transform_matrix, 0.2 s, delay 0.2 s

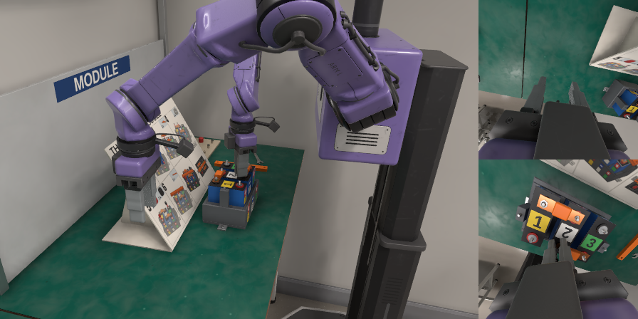R 321 -8 934, 0 0 -100, 49 -87 0, 9. L 466 337 1013, 0 0 -100, -3 -100 0, 46. Base. Camera 195 943 1435, 12 -89 -44, -99 -15 3
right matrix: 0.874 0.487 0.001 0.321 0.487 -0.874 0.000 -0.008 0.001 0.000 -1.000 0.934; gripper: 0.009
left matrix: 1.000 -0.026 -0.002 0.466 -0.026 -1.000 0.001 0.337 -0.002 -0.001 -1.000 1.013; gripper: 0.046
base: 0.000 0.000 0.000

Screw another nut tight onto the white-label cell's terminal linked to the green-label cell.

right matrix: 0.586 0.810 0.000 0.319 0.810 -0.586 0.000 -0.004 0.000 0.000 -1.000 0.934; gripper: 0.013
left matrix: 1.000 -0.026 -0.003 0.467 -0.026 -1.000 0.002 0.337 -0.003 -0.002 -1.000 1.013
